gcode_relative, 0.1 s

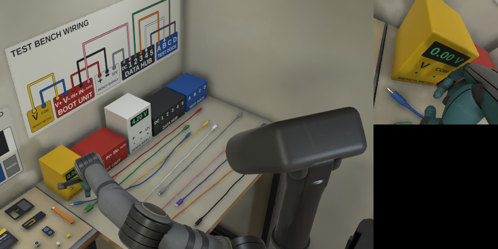R 612 0 51, 2 5 -100, 79 -61 -2, 7, tips 15 25 91, 15 53 92, 6 37 62. Base. Camera -162 539 995, 48 -64 -61, -79 -61 2

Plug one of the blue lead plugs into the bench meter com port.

G91 G1 X0.0 Y0.0 Z0.0 A0.0 B0.0 C0.0 S7.2
